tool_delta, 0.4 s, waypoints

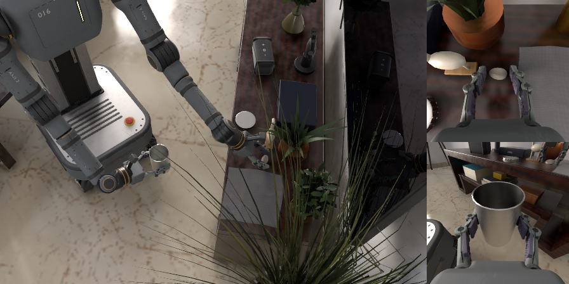R -136 1423 704, 78 27 56, 59 0 -81, 68. L 242 1370 691, 70 72 -6, -9 0 -100, 50. Camera 1810, 4 88 48, 100 -4 0

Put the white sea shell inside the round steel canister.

R500500500500500500487 L499499502500500501478
